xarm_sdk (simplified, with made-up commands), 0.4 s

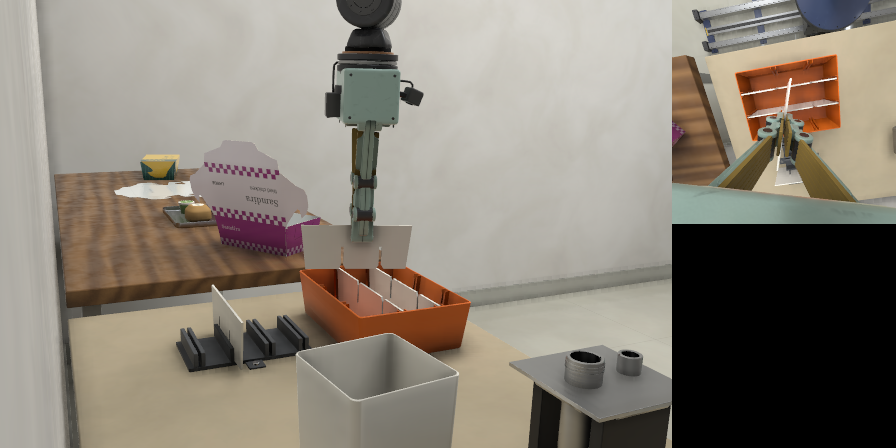R 599 -422 165, 1 0 -100, 31 95 0, 1. Camera 1046 491 396, -39 -89 -22, -92 40 1
arm.set_servo_cartesian([599.0, -422.1, 164.5, -180.0, 0.6, 161.8])
arm.set_gripper_position(7)

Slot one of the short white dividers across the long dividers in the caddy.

arm.set_servo_cartesian([572.0, -428.6, 152.0, -180.1, 0.0, 178.1])
arm.set_gripper_position(0)
